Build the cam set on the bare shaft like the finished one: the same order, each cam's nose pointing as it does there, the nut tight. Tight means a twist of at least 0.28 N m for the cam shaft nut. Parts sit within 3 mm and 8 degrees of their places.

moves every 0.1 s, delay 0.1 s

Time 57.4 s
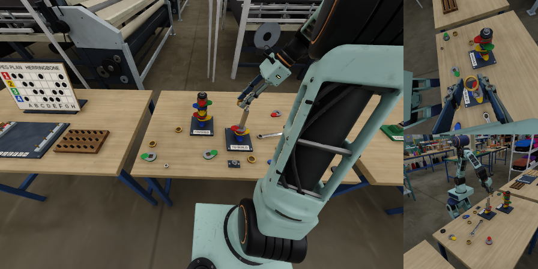C552 R548592371450587502504500600041e545507294

R504498501
hold
hold
R500500500
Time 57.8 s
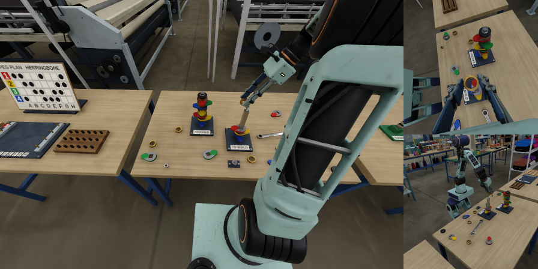C552 R551591371450587502504500600041e546508294

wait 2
R507500500
R513502499
R513509499
R508515500
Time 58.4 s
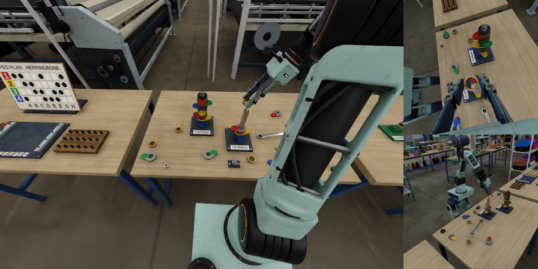C552 R555592371450587502504500600041e548508296

R504518500
R501517500
R500515500
R499513500
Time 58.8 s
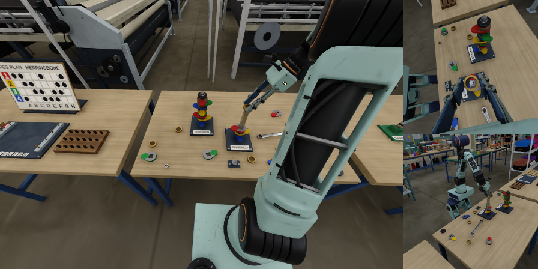C552 R556599371450587502504500600041e549509298

R500515500
R500519500
R500528500
R500537500e501509515
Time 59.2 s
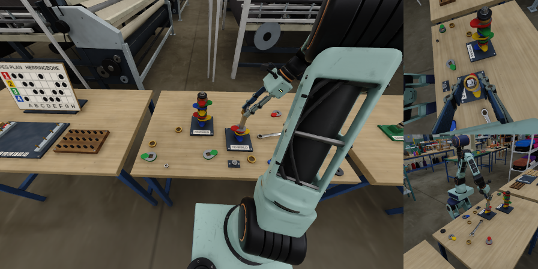C552 R556609371450587502504500600041e549511301

R501542500e501511518
R500543500
R500535500
R500526500
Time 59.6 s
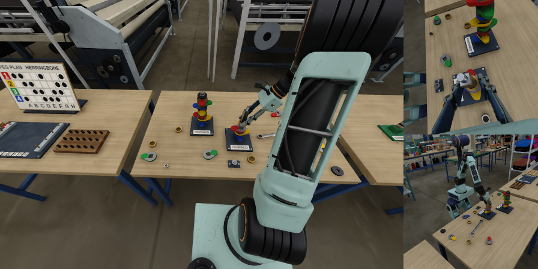C552 R556625371450587501504501600041e550515307

R500516500
R500509499
R500504499
R500502500
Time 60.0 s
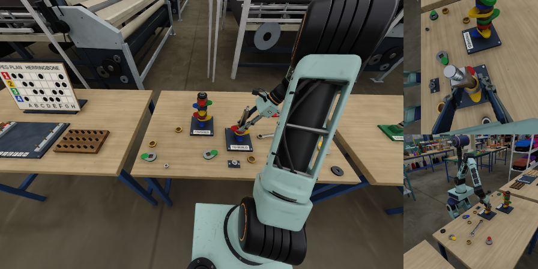C552 R556631371450587502504500600041e552518311

hold
hold
R500501500500500500517
hold
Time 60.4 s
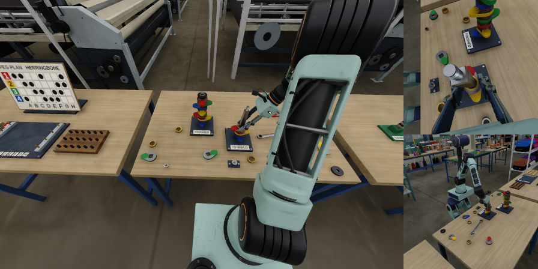C552 R556632371450587502504500600041e552518311

hold
hold
hold
hold
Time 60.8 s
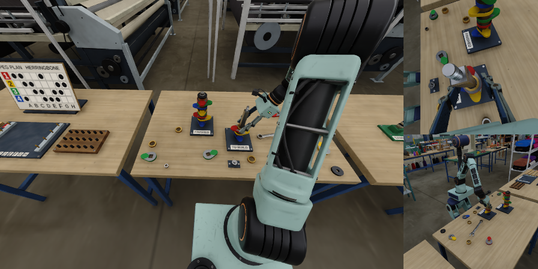C552 R556632371450587502504500600058e552518311

R497496501
R493490501
R483483500500499500500
R471476499500497500500
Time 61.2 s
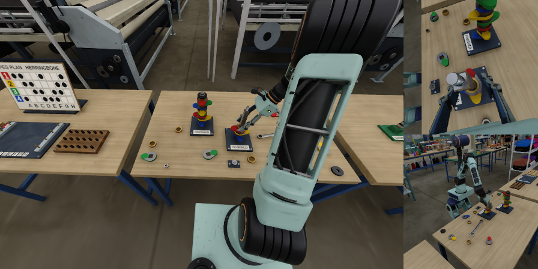C552 R552628371450587502504500600058e550516308

R459475497500496500500
R450479492500496500500
R445489486500495500508
R441499481500494500500
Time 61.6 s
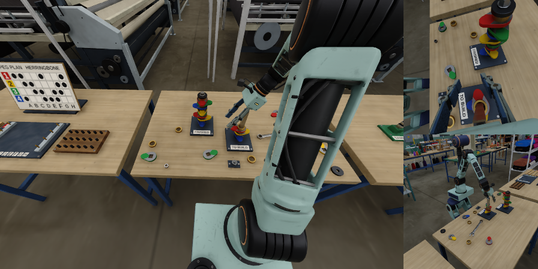C552 R532619368451587499497500600061e542510299

R441509478499495501515e481493486
R444515477500496501500
R443518478500497500509
R444518480500498500500
